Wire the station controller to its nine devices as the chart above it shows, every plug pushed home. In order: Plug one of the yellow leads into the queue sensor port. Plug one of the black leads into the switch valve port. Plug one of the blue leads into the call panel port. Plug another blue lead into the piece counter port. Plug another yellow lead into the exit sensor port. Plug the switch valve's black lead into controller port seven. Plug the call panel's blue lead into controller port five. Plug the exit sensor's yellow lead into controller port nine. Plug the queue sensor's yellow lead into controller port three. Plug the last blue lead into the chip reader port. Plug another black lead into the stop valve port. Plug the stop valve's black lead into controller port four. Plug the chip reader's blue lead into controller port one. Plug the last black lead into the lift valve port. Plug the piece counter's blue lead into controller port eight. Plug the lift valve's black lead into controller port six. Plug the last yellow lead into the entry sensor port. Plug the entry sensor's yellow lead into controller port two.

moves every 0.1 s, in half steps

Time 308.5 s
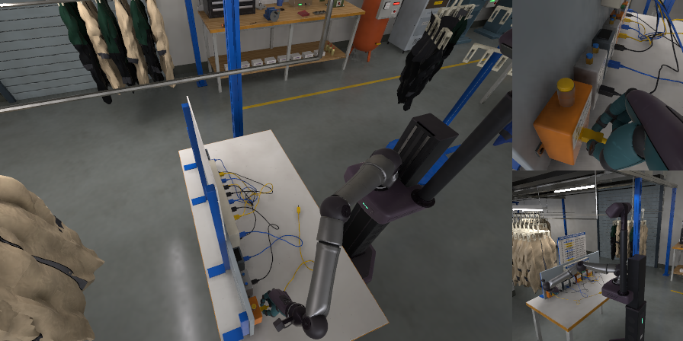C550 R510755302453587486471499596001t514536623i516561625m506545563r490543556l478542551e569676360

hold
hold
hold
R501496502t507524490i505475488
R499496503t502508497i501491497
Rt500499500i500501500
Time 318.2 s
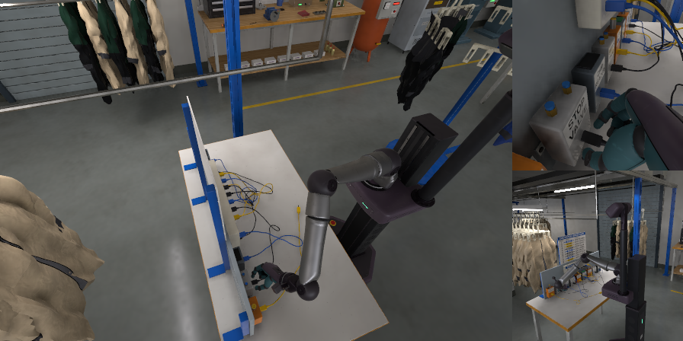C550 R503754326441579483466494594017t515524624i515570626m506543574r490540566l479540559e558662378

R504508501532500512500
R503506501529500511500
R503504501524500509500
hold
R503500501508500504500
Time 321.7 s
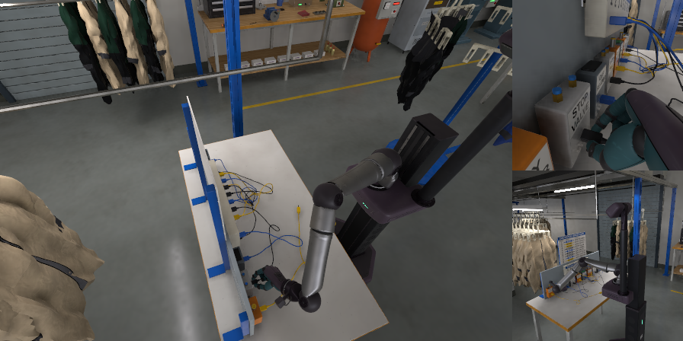C550 R503755326436577498467476591002t514535623i516560626m507545563r490543556l478541551e563669369

hold
hold
hold
R498498501
R501498502
R503498503
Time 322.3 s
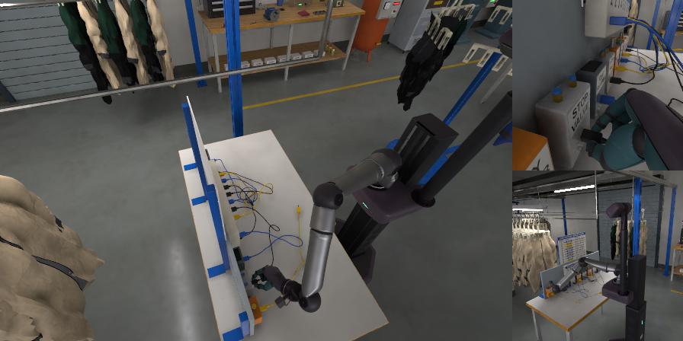C550 R503755326436577498467476591002t514535623i516560626m507545563r490543556l478541551e563669369

R503498503
R503498503
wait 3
R501498502t502514496i503483494
R498498501t499500500i500499500
Rt500498500i500502500
R503496501t500496500i499504500
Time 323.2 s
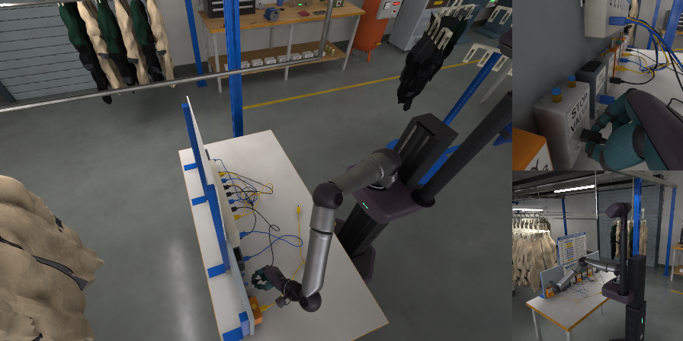C550 R503755326436576497467476591005t515533624i516562626m507545563r490543556l478541551e563669369

R525482512500502500500t500494500i499506499m500500502r500499502l500499502
R553464526500504500500t500495500m500497504r500497503l500499504e493462522
R576442550497512499500i499502499m500499507r500498506l500499503e491436535
R586426572496522499500m500500504r500499504l501499505
R579414595493532498500i500499500m500500503
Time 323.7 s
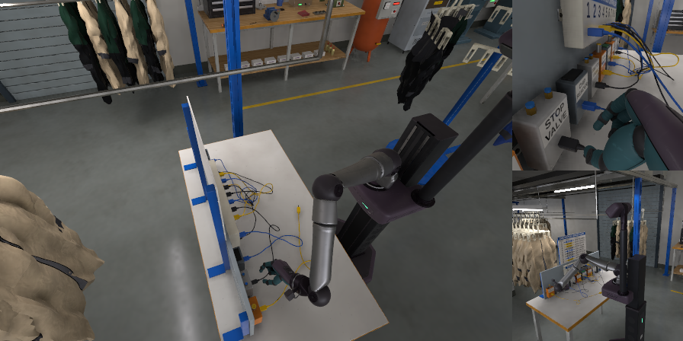C550 R512748332436577499472477593012t515527624i515567625m507543568r490540561l478540555e562660374

R567410614493538498500m500500502r500500502l501499504
R551412628493544498500r500500502l500500502e500404572
R539418639492548496500t500500501m500500502r500500502e507402576
R529426646491550499500m500500502r500500502l500500501
R525434652491552499500m500500502r500500502
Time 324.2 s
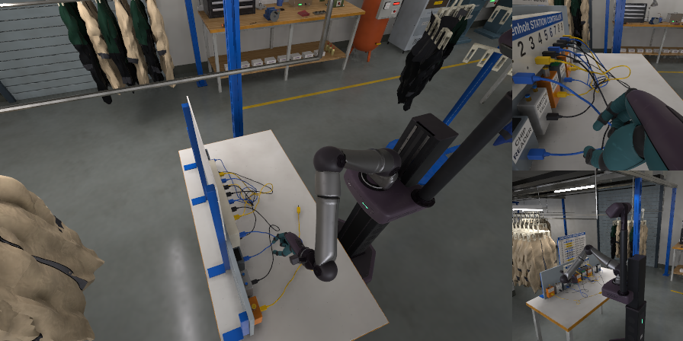C550 R523732356438578513498483598012t515527624i515566625m507543571r490540564l478539559e561641388

R523444657489552499500m500500502
R521450660490552501500m499500502
R524460661490552501500
R526466662492552501500m500501501
R531474663492552503500m500501501
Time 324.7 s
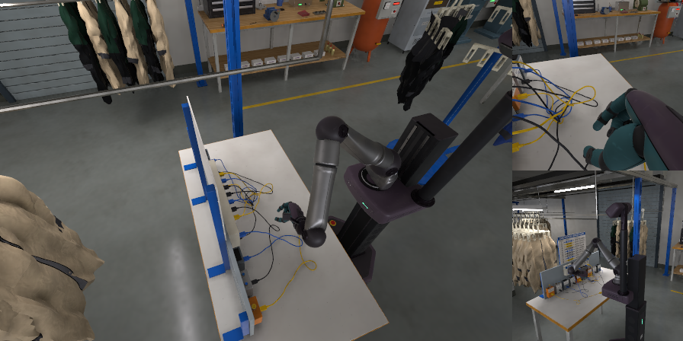C550 R527723384443578526528489595012t515527625i515566625m506543573r490540566l478539560e564627408

R535480662492552503500e529454602
R540486660491550505500
R543492656491550505500
R545496648494548506500
R542500634494546506500
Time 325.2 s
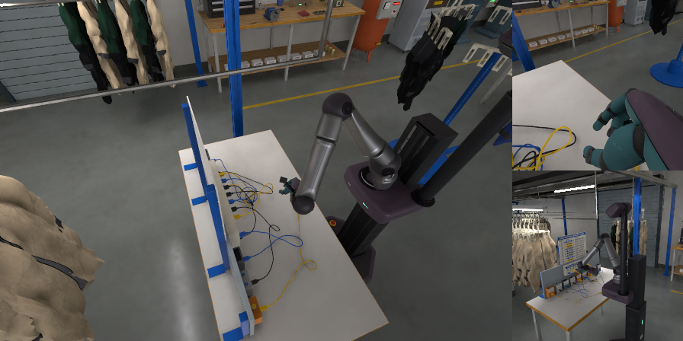C550 R535720418453579540562496579012t515527625i515566625m506543574r490540566l478539560e571619427

R536502610495540504500
R528502586495534504500
R518502553
R512500528499512503500
R506498511
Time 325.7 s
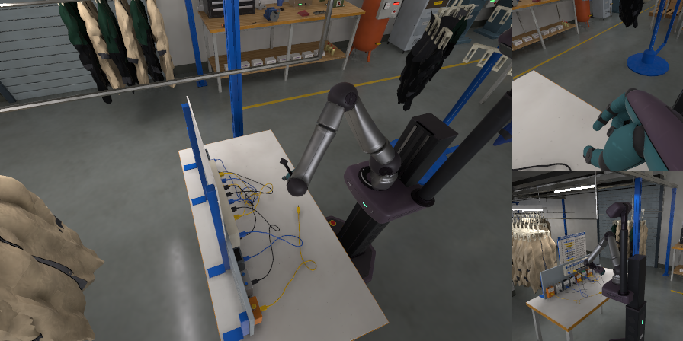C550 R540721434460579547576500565012t515527625i515566625m506543574r490540566l478539560e576615435

hold
hold
hold
B500503500
B499511500
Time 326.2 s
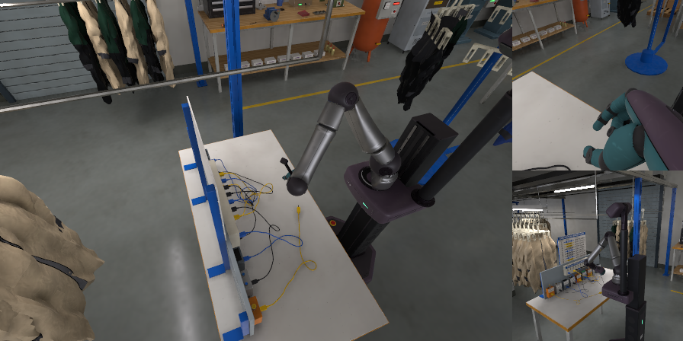C550 R540720435460579547577501564012t515527625i515566625m506543574r490540566l478539560e576615435

B498524501
B497537501
B496548501
B495556501
B495561501
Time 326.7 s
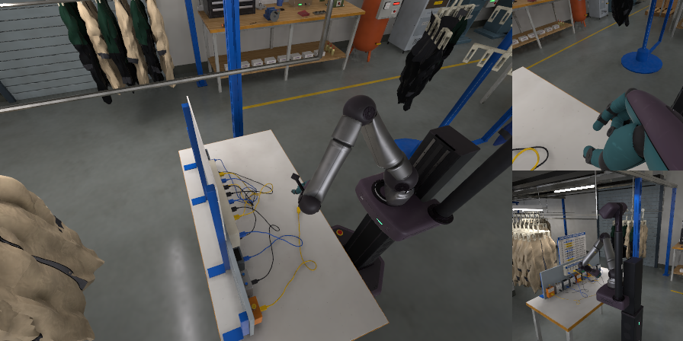C550 R551720412460579547577501564012t515527625i515566625m506543574r490540566l478539560e585615415

B495563501
B495562502
B495559502
B495553501
B496544501
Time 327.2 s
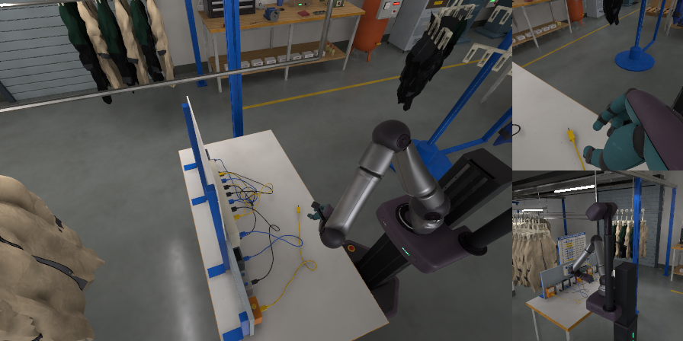C550 R564720382460579547576500564012t515527625i515566625m506543574r490540566l478539560e599615385

B497533501
B499521500
hold
hold
hold
